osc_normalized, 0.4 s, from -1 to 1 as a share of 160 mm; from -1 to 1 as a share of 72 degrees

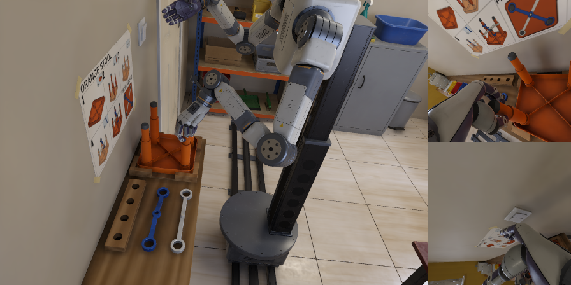R 506 -66 544, -3 99 14, 90 8 -43, 96, tips 15 -12 123, 21 106 124, 4 106 125, -13 107 122, -28 104 102. L 426 223 183, 0 0 -100, -72 -69 0, 22, tips 16 -27 124, 24 -64 126, 7 -64 125, -10 -40 66, -21 -39 60. Base. Camera 347 1073 839, -2 -78 -62, -99 -5 10

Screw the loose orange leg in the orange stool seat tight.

[0.000, 0.000, 0.000, 0.000, 0.000, 0.000, -1.00, 0.000, 0.000, 0.000, 0.000, 0.000, 0.000, 0.000, 0.000, 0.000, 0.000, 0.000, 0.000, 0.000, 0.000, 0.000, 0.001, 0.000, -0.006, -0.004, 0.004, -0.626, 0.91, 0.013, -0.076, -0.026, -0.007, 0.041, -0.014, -0.006, 0.032, -0.014, 0.000, 0.001, -0.027, 0.004, 0.005, -0.028, 0.000, 0.000, 0.000]
